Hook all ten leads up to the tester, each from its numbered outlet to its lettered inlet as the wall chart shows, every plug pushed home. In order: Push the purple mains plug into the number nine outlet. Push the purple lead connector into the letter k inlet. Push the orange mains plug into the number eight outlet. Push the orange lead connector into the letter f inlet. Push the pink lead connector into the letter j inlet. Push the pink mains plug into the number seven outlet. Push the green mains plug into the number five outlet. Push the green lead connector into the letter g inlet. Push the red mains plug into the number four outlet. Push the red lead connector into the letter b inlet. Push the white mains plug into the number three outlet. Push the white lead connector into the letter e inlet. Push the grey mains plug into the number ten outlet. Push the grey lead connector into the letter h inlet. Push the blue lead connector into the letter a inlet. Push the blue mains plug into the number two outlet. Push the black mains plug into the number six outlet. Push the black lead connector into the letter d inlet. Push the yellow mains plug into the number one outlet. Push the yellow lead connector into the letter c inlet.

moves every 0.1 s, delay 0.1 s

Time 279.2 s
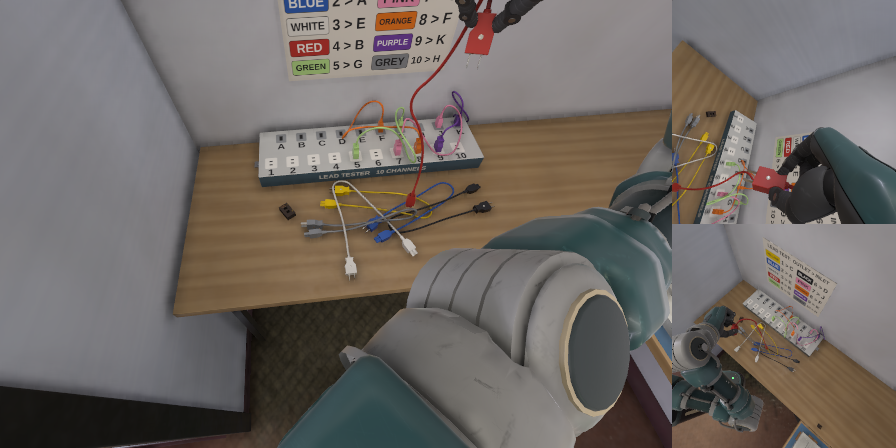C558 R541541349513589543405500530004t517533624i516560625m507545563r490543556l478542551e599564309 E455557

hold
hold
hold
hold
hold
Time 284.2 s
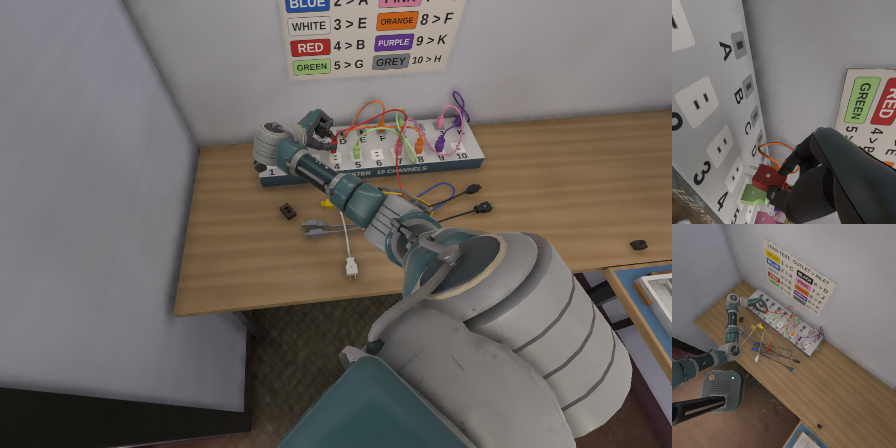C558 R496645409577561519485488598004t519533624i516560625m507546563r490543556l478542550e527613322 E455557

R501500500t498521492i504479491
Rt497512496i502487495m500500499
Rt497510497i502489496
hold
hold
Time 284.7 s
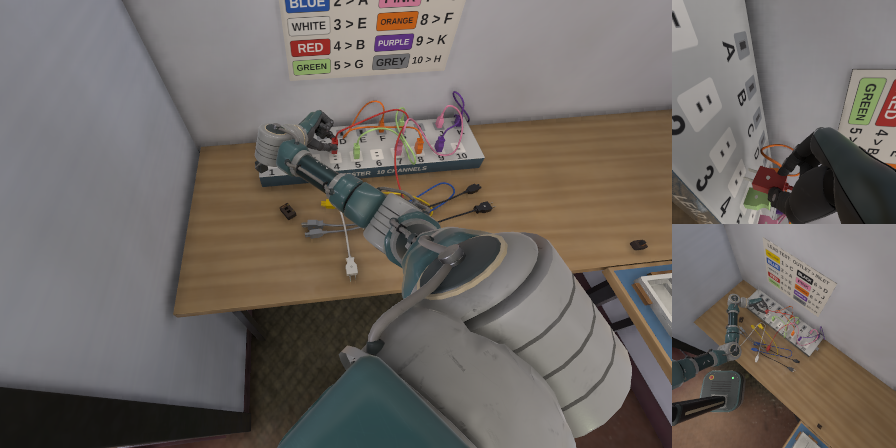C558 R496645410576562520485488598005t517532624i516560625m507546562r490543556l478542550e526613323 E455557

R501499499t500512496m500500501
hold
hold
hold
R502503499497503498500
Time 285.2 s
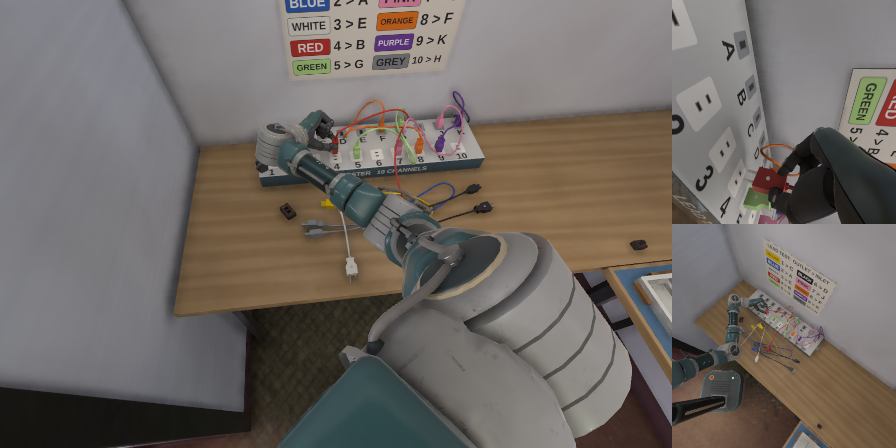C558 R496645410576562520485488598006t516532624i516560625m507545563r490543556l478542550e526613323 E455557

R503506500495505497500
R501506500496504497500
R500504499
R500502498
R501502498
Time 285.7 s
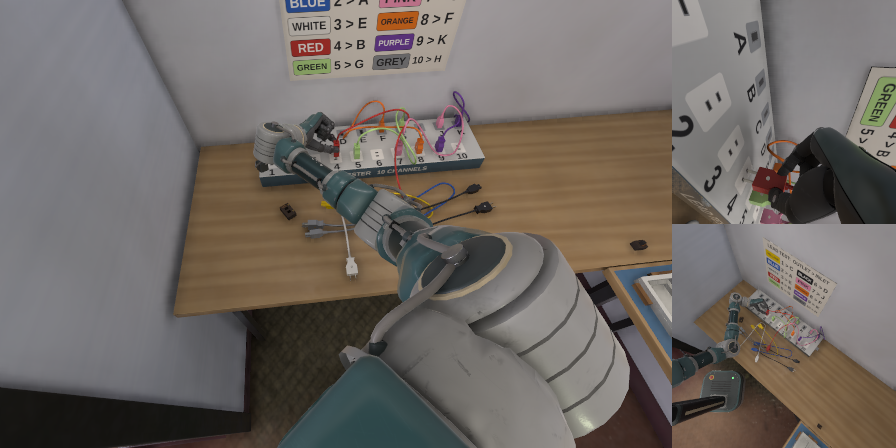C558 R497648410579559513489493599006t516532624i516560625m507545563r490543556l478542550e522612324 E455557

R500504498
R500505499
hold
R501502498t502515496i502486495
Rt503517495i503483494
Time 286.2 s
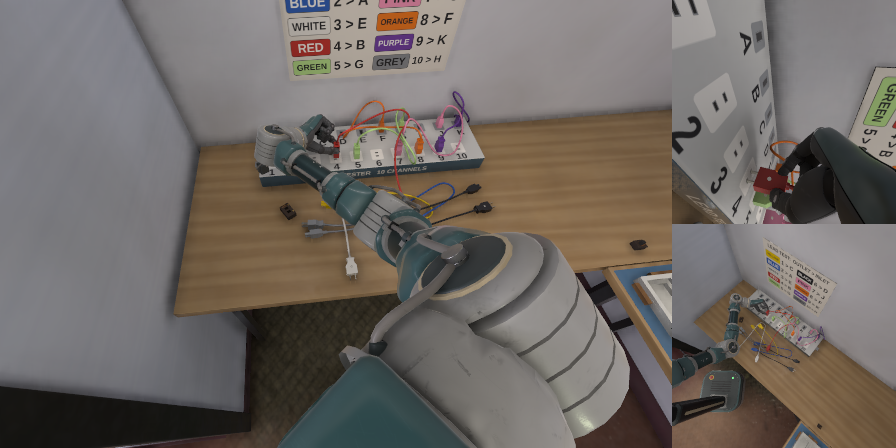C558 R497650411579559513489493599005t515533624i516560625m507546563r490543556l478542550e522612324 E455557

Rt504520493i504481492
R501501498500500502500t505526490i505475489l501500501
R501501499499500507500t506536482i507465480
R502502498498499512500t506537481i506464479
R502502498499499510500t507538480
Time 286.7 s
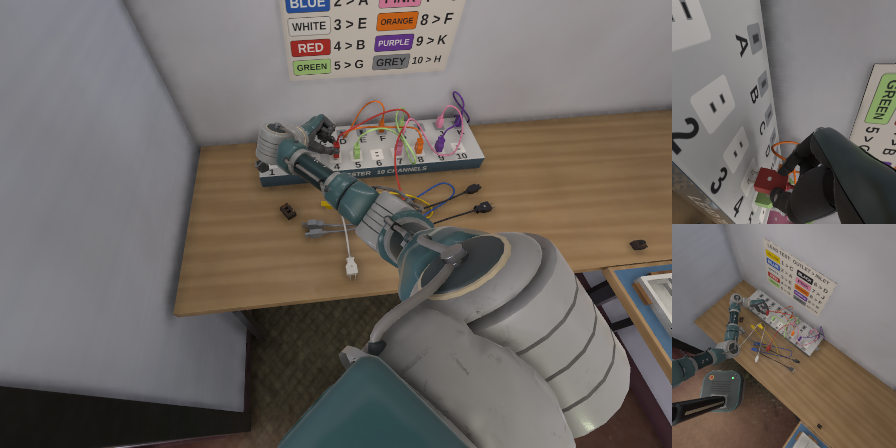C558 R497650411576564513489493599004t515534624i516559624m507546563r490543556l478542551e523612323 E455557

R502505497i508464479
R500507497t508537481
R500508496
R500509496
R501511495
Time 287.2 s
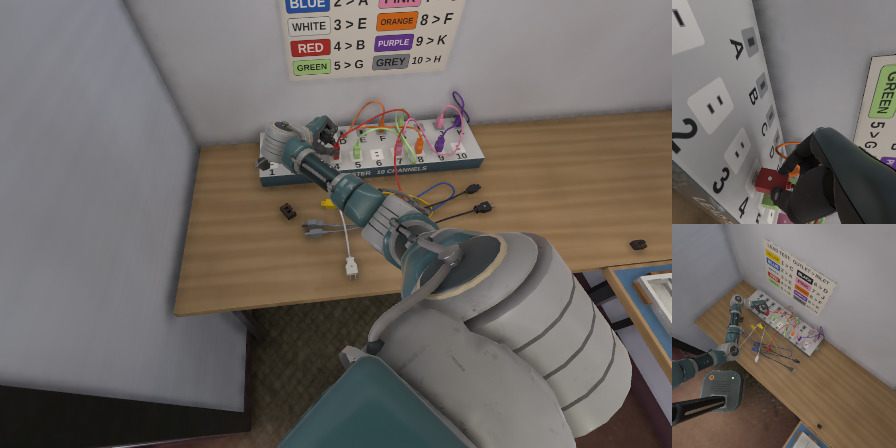C558 R497651410571569513489492599003t514535624i516560625m507546563r490543556l478542551e526613323 E455557

R501513495499500501500
R502516494
R502518493t506536480
R503519493
R503517492
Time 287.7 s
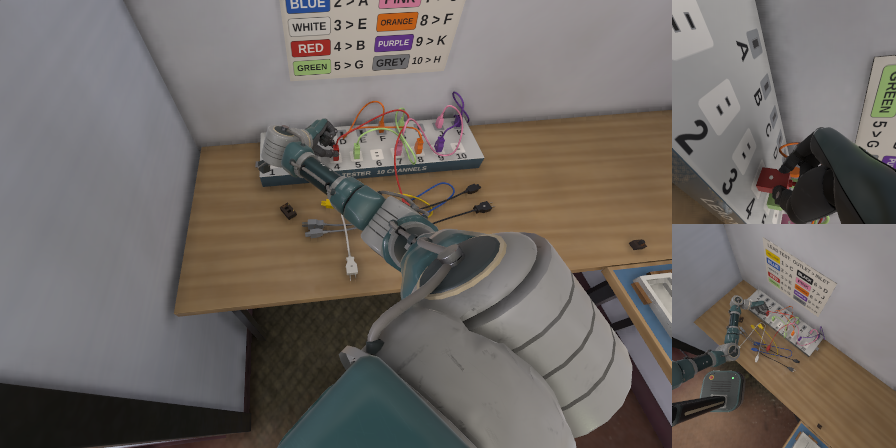C558 R497653411571569514489491599002t513537623i515562625m507546563r490543556l478542551e525614323 E455557

R504516490
R504516490
R504516490t507531483
R504515490
hold
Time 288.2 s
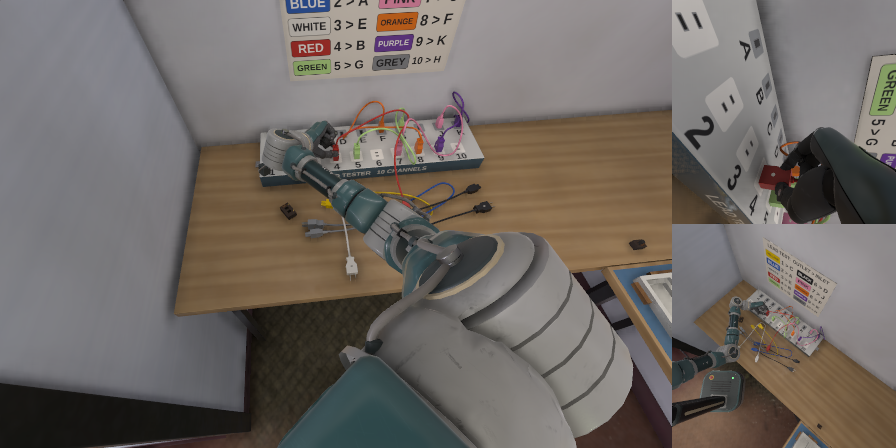C558 R497653409570569516489489599000t513542621i515567625m507546563r490543556l478542551e526615322 E455557

hold
hold
R503509495498501500500t503515494i504476493e502499501
R502504498499501500500t500499500i500499500
R501500501499501500500i500501500
R500497502t500500499i500502500
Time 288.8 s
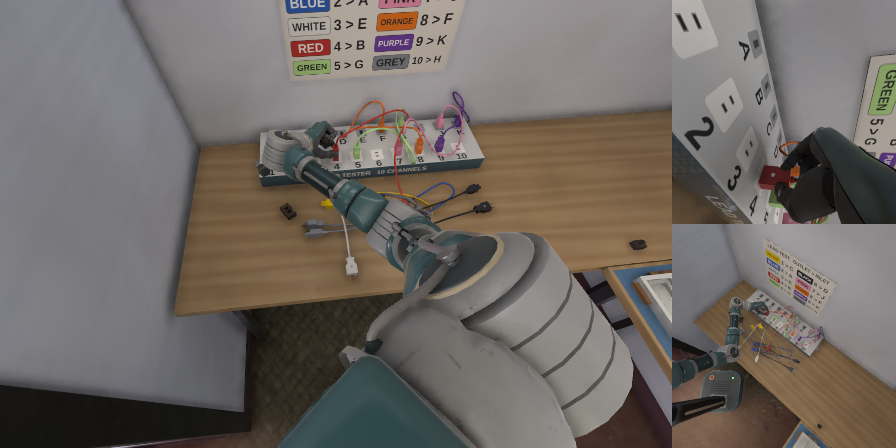C558 R497653409570569516489488599002t512540622i515568625m507546563r490543556l478542551e527614321 E455557

R500496502t501500499i500502500
Rt501500499i500503500
Rt501488501i500507500m500499504r500498503l500498502
Rt501484502i500505500m500498507r500499503l501498503
Rt502483502i500502500m500498507r500498507l500498505
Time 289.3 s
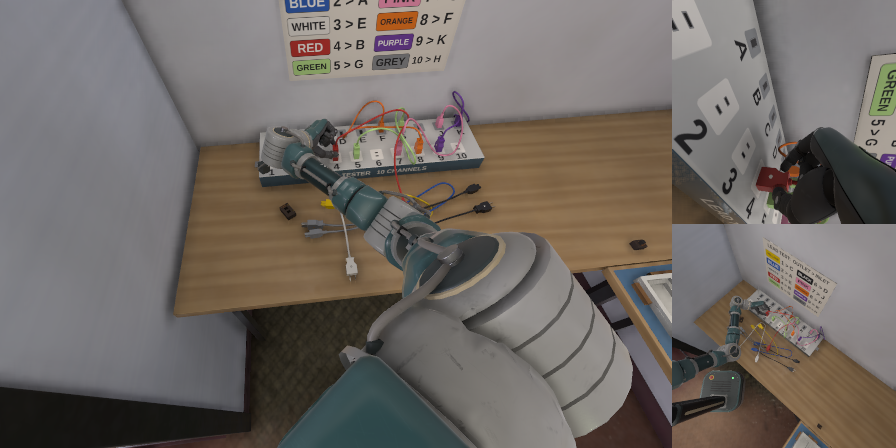C558 R497653410570569515489489599012t513532622i515573625m507545565r490542558l478541552e527614322 E455557

Rt501492501i500498500m499499507l500500504
Rt501499501r500500504l500500503
Rm500500503r500500502
Rr500500502l500500502
hold
hold
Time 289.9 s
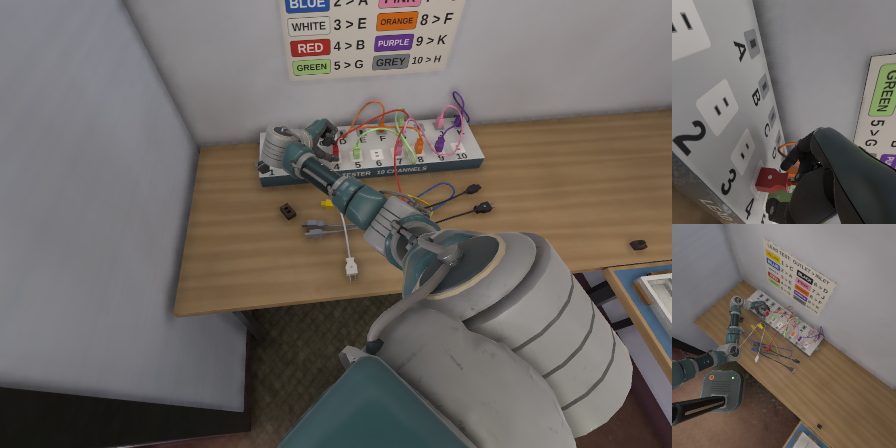C558 R497653410570569515489489599022t515521624i515573625m507543573r490541565l478540558e527614322 E455557

R491488496500500501500t500494500i500505500r500499501l501500501
R484476492500499503500t500493500i500506500
R483468488500499509500m500500501
R489468484499498514500l500499501
R494466481498498519500
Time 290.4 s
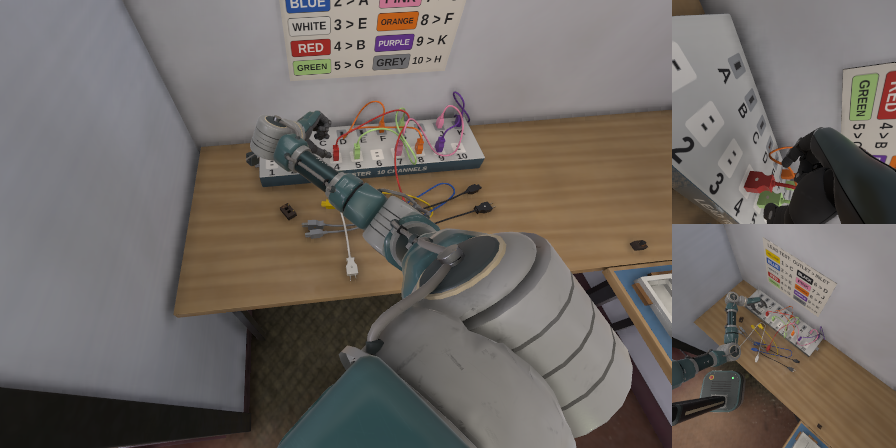C558 R491644406564575515489489599030t515515624i515578625m507543574r490540566l479540559e526614322 E455557

R497464478498498521500
R500458477498498518500
R500453477499499512500
R501447478499499507500e503492509
R501446480
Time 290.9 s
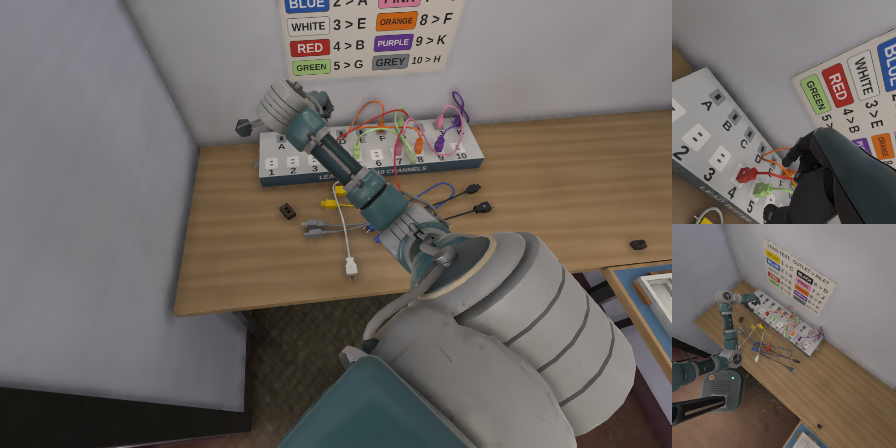C558 R489623396539591514489489599031t515515624i515579625m507543574r490540566l479539560e533616319 E455557

R502463487
hold
hold
hold
hold
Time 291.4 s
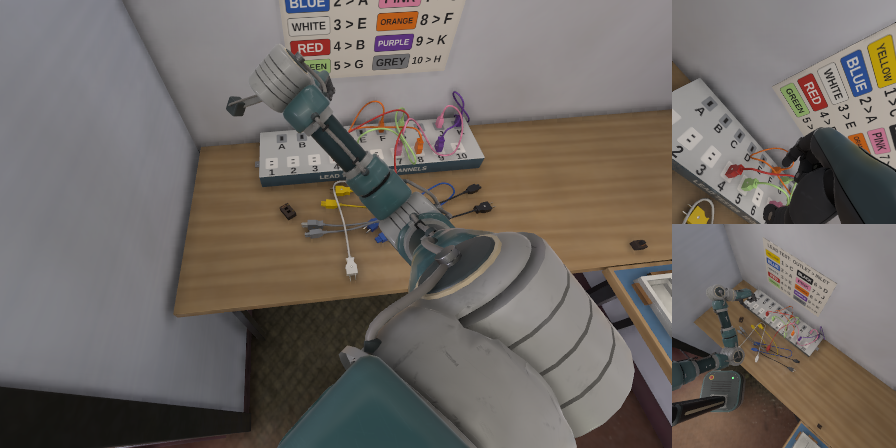C558 R489611392538592514489490599031t515515624i515579625m507543574r490540566l479539560e533612323 E455557

B501499500
B508494500
B519485500
B532476500
R499502503 B538471500
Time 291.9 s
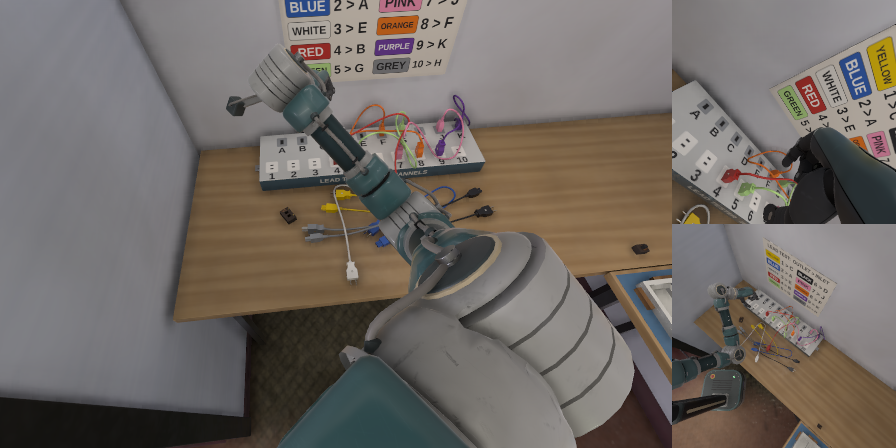C558 R489611393538592514489489599031t515515624i515579625m507543574r490540566l479539560e533613323 E455557

B537472501
B527479501
B512491500
hold
hold
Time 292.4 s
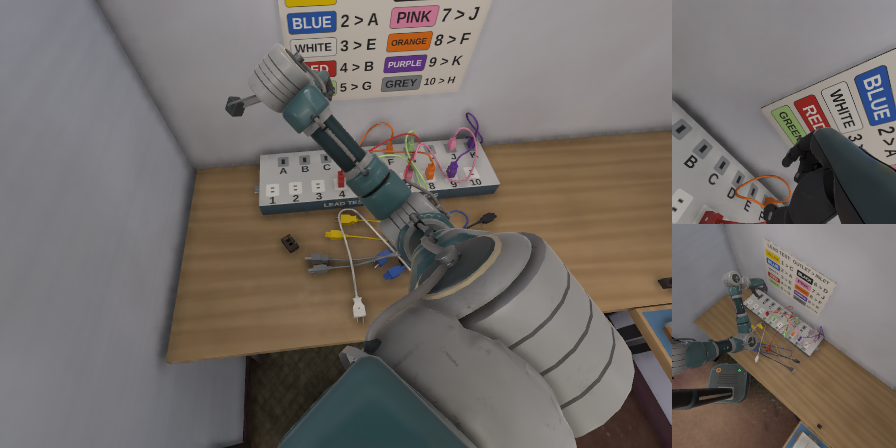C558 R489612390538592513489490599031t515515624i515579625m507543574r490540566l479539560e533612320 E455557

hold
hold
hold
hold
hold
